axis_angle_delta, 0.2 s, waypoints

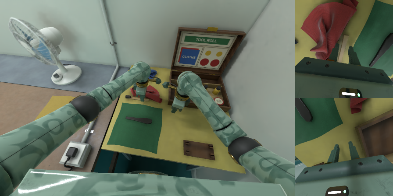R 459 -125 842, 3 8 -100, 95 -31 1, 30. L 545 52 810, -1 0 -100, -99 11 1, 30. Base. Head 3 54. Camera 133 4 1380, 58 3 -81, 5 -100 0

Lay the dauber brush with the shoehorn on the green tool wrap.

right position: 0.4 -0.1 -0.1; rotation: -0.15 0.01 0.99 2.1
left position: 0.0 0.0 -0.2; rotation: 0.04 -0.99 -0.10 0.1
base: 0.0 0.0 0.0
head: 0.1 0.0
